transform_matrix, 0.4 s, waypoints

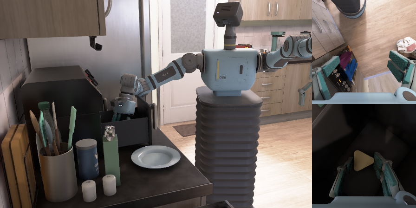R 418 -534 59, 32 -18 -93, -50 -87 0, 55. L 553 212 221, 0 0 -100, 0 100 0, 120. Camera 1483 -312 500, -96 -6 -28, -5 100 -2
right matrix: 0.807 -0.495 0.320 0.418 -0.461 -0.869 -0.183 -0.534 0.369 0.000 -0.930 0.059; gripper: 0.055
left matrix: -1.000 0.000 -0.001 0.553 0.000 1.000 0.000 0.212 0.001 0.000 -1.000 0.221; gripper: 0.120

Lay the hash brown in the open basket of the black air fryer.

right matrix: 0.807 -0.496 0.321 0.418 -0.461 -0.868 -0.184 -0.534 0.370 0.000 -0.929 0.057; gripper: 0.072
